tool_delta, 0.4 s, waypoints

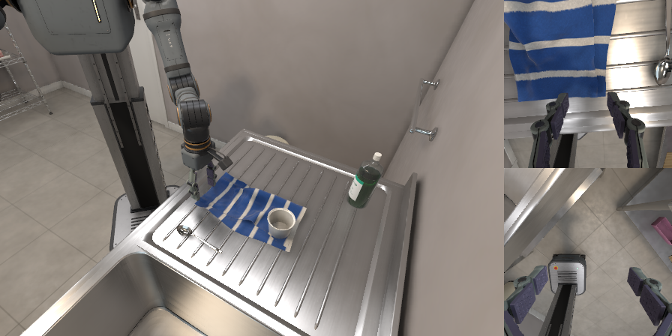R -541 400 278, 0 100 0, -96 0 -28, 106. L -109 551 529, 3 100 -3, -54 -1 -84, 56. Camera 601, 3 67 75, 100 -5 0

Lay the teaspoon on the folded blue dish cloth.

R500500500500500500500 L519531486500505499488
